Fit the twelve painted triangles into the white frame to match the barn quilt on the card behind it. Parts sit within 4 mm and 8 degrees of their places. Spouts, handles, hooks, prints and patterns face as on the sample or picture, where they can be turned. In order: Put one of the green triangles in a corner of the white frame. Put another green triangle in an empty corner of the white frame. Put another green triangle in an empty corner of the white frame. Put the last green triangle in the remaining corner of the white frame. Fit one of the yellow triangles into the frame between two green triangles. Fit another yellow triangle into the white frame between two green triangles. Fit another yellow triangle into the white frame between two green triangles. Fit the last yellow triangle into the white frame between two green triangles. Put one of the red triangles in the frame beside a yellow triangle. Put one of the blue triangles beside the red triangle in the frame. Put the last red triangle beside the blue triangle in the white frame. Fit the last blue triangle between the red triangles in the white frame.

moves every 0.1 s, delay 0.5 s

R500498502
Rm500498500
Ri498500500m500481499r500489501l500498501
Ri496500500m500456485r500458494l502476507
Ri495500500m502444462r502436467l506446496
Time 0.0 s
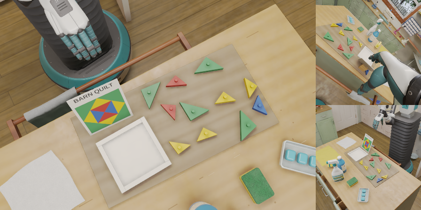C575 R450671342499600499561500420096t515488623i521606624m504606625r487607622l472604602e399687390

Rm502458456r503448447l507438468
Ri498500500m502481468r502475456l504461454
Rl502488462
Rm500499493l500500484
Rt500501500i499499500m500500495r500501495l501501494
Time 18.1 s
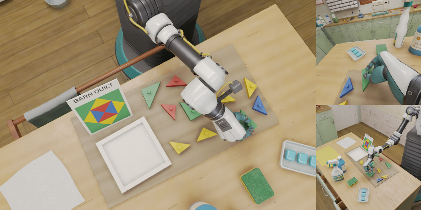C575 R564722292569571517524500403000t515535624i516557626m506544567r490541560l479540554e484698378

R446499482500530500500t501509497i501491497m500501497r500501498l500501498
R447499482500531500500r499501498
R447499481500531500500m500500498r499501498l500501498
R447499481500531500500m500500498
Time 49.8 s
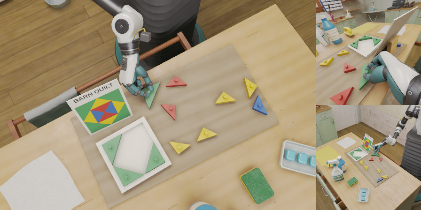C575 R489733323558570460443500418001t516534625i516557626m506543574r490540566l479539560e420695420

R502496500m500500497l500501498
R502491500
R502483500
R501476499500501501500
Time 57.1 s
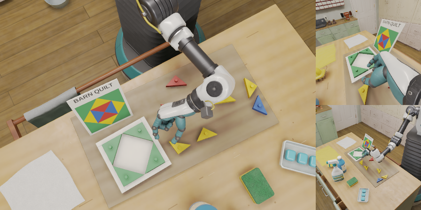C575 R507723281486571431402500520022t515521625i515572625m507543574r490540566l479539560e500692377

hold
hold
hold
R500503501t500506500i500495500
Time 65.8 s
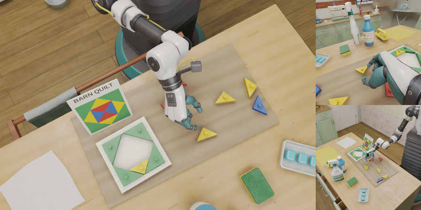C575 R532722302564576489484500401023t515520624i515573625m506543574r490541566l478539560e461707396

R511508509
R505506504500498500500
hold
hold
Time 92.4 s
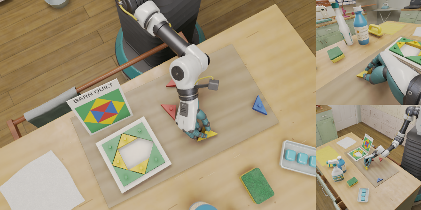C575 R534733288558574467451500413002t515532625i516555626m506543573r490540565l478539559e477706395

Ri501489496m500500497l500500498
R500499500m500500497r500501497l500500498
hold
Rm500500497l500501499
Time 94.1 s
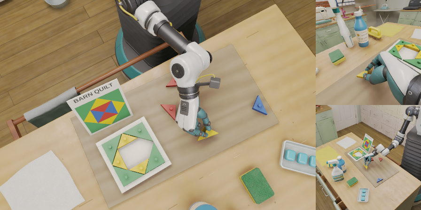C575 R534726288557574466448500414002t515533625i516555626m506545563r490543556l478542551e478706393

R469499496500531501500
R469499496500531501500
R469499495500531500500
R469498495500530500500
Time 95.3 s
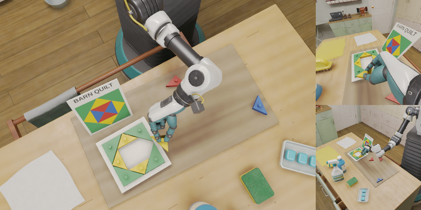C575 R496719281493574434401500510002t515533625i516555626m506545563r490543556l478542551e488697378

R500504501499500500500
hold
hold
hold
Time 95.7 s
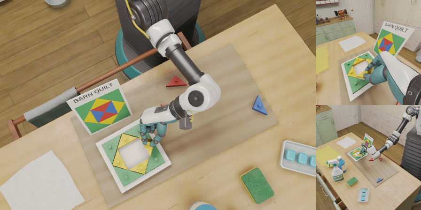C575 R489724280477575438406499534002t515533625i516555626m506545563r490543556l478542551e490693372

hold
hold
R499499501498500499500
R499501501497500499500
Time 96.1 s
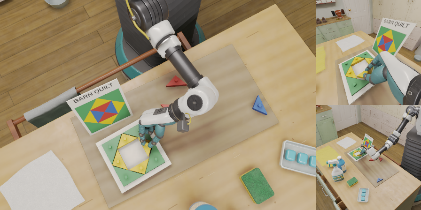C575 R489727279477575437406500534002t515533625i516555626m506545563r490543556l478542551e490693372

hold
R500501502
R500502502
R500504502
R500503501
R500503501
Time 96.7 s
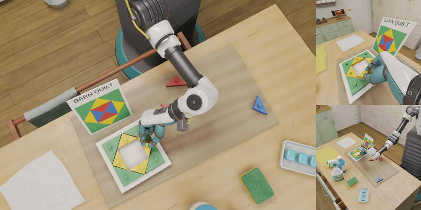C575 R488727279478573436406501534002t515533625i516555626m506545563r490543556l478542551e489693373

R501502502
R501503503500499500500
R501502503
R501502502
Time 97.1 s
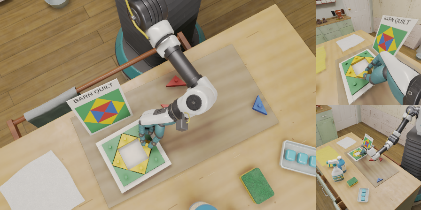C575 R488729279478573436406501534002t515533625i516555626m506545563r490543556l478542551e490693373

R501500502
R501500502
hold
hold
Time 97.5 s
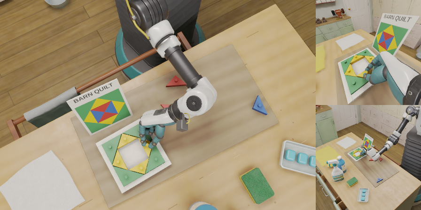C575 R489731280478573436406501533002t515533625i516555626m506545563r490543556l478542551e490694373

hold
Rt500505499i501495499
Rt499500500i500501500
Rt500498500i500502500
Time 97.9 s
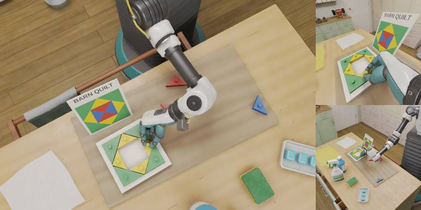C575 R489732280478573435406501533002t515533625i516555626m506545563r490543556l478542551e490694374

Rt500496500i499505500
Rt500490499i498515499m500499503r500499502l500499501
Rt500483499i499519498m500499506r500497503l501498505
Ri499526496m500500505r500499505l500499504
Rt499497500i499522496m500500503r500499503l501498504
Rt499504500i499507499m500500505r500501505l500499505
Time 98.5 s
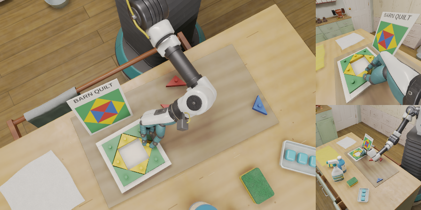C575 R489732280478573436406501533005t515530625i516555626m506545563r490543556l478542551e490694374

Ri500495502m500499505r500499505
Rt500504500i500491503m500499505r500499505
Rt500503500i500493502
Ri500496500
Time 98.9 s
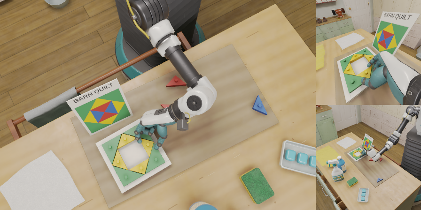C575 R489732280478573436406501533032t515516624i515580623m506545568r490541560l478540555e490694374

Rt500502500
R500497501
R500494501i500499500
R500488503500499500500
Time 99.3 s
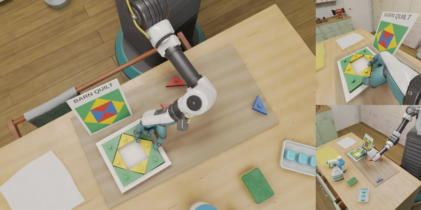C575 R489732280478573436406501533023t515521624i515575626m506543574r490540566l478539559e490694374

R502479505500497500500t500499500
R506476512500493500500
R512478521501487500500
R518486534502480500500
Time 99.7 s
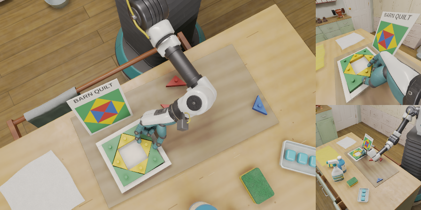C575 R489731280478573436406501533021t515522624i515573625m506543574r490540566l478539559e490694374

R524492544503473500500
R526497549503470501500
R526501547502471501500
R522504539502476501500
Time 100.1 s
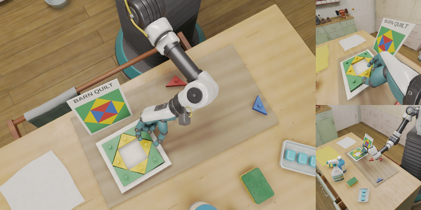C575 R491724284485574434403501524022t515521624i515573625m506543574r490540566l478539559e487698378

R516508528501482501500
R510509517501489501500
R505508507
R502504502
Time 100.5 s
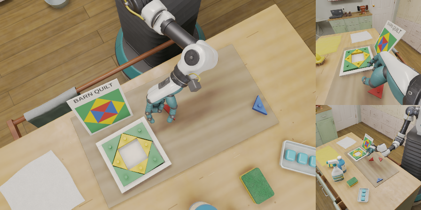C575 R502722301509577436401500486022t515521624i515573625m506543574r490540566l478539559e481707400

hold
R501500501
R501499501
hold
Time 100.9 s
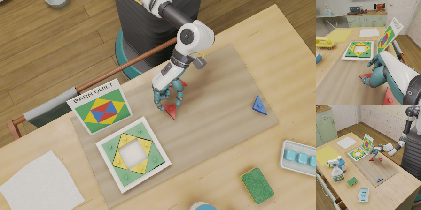C575 R507726309519578440405500469022t515521624i515573625m506543574r490540566l478539559e480710410

R500499501500499500500t500505500i500495500
R500504501
R500509501t500505500i500495500
R501513501t500504500i500495500
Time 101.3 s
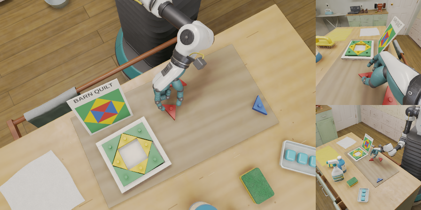C575 R507727309519578440405500469022t515521624i515573625m506543574r490540566l478539559e480710411

R501513501t500504500i500495500
R501510501t500504500i500495500
R501506501t500504500i500495500
Rt500504500i501495500
R500500501t500504500i501494500
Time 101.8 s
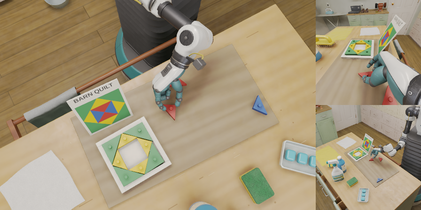C575 R507729309520578440405500469015t515526624i515568625m506543574r490540566l478539559e479710411

Rt500502500i501496500
Rt500504499i500495499m500500499r500500499l501500500
Ri500495498m500500497r500500497l501501498
Rt500505498
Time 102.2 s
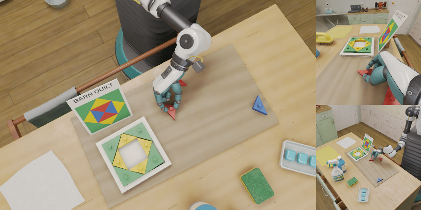C575 R507733309519578440405500469007t515531624i515562626m506543574r490540566l478539559e478710412

Rm500500497r500500497l500500497
Rt501507498i501495498m500500497r500500497l500500498
Rt500505499m500500497l500500498
Rm500500497r500501498l500501498
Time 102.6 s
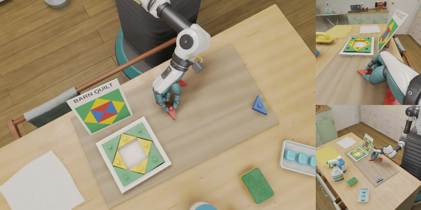C575 R507734309519578440405500469005t515531625i516560626m506543574r490540566l479539559e478710412

hold
R501496501t499504499i500498500
R501491501
R501483499t500503499
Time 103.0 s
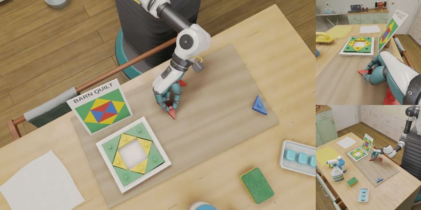C575 R507733309520578440405500469002t516533624i516557625m506544570r490540562l479540556e478710412

R500475497500498500500i500497499
R499469490501495500500
R498467481502489501500
R496471469502483501500
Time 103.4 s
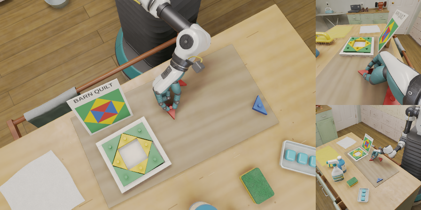C575 R507733310520578440405500469002t515534624i516557625m506544568r490541560l478541554e479710412

R492479460502477501500
R489486456502473501500
R487490457502471502500t500504499i500497499m500500501
R484494461501470502500t501505499i501496499m500501500
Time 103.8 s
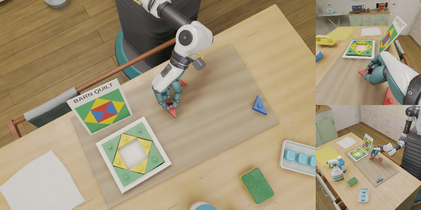C575 R507724307522578442407500464002t515534624i516557625m506544567r490541560l478541554e477709406

R482496464500470501500t501506499i501495499m500501499r500501499
R479498467500470500500i501494498m500501498r500501498l500500499
R476499470500471499500t501507498i501493497m500500497l500501498
R474501474500471498500i501492497r499501498
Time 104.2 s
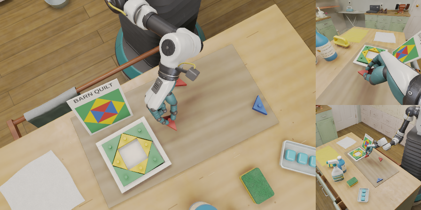C575 R504717291538581454423500437002t515534624i516557625m506544567r490541560l478541554e460705390

R474503480500473498500t501508498i501493498m500500497r499501498l500501498
R474504483499475497500
R475506487499479497500
R477509489499482497500
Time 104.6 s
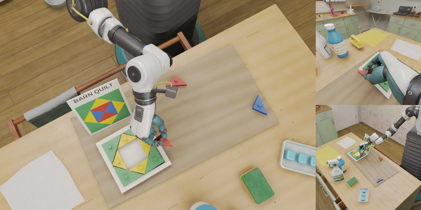C575 R496716276553582476459500409001t515534624i516556625m506545566r490542559l478541553e435690377

R480512493500484498500
R484515495500487498500
R490516498500491498500
R496514500500495499500
